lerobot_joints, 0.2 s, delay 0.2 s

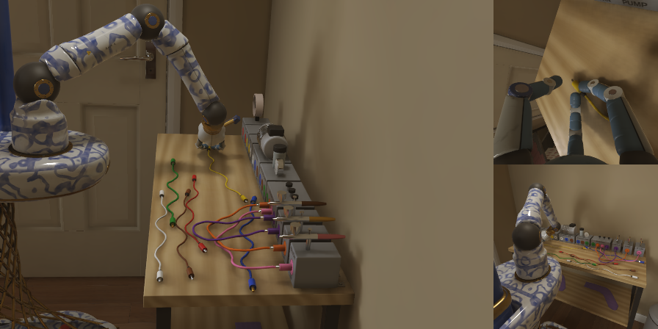R joints -30 58 -14 94 -88 -55 -139, 527 362 27, 1 77 -64, -4 -64 -77, 24, tips 0 -32 146, 12 7 146, -12 6 147. Torso joints 532. Base. Camera 405 -1501 660, 13 93 -35, 99 -11 6
{"j1.pos": -30.4, "j2.pos": 57.9, "j3.pos": -14.2, "j4.pos": 93.5, "j5.pos": -87.8, "j6.pos": -55.0, "j7.pos": -139.0, "grip.pos": 17, "thumb_x.pos": 0.0, "thumb_y.pos": -32.3, "thumb_z.pos": 146.4, "index_x.pos": 12.0, "index_y.pos": 6.9, "index_z.pos": 146.2, "middle_x.pos": -11.8, "middle_y.pos": 6.3, "middle_z.pos": 146.5, "t1.pos": 532.4, "forward.pos": 0.0, "left.pos": 0.0, "turn_left.pos": 0.0}

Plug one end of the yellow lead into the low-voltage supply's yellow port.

{"j1.pos": -30.6, "j2.pos": 58.1, "j3.pos": -14.0, "j4.pos": 94.0, "j5.pos": -90.8, "j6.pos": -57.3, "j7.pos": -141.4, "grip.pos": 17, "thumb_x.pos": 0.0, "thumb_y.pos": -31.6, "thumb_z.pos": 146.0, "index_x.pos": 12.1, "index_y.pos": 7.0, "index_z.pos": 146.2, "middle_x.pos": -11.9, "middle_y.pos": 6.6, "middle_z.pos": 146.5, "t1.pos": 532.4, "forward.pos": -0.1, "left.pos": 0.0, "turn_left.pos": 0.0}
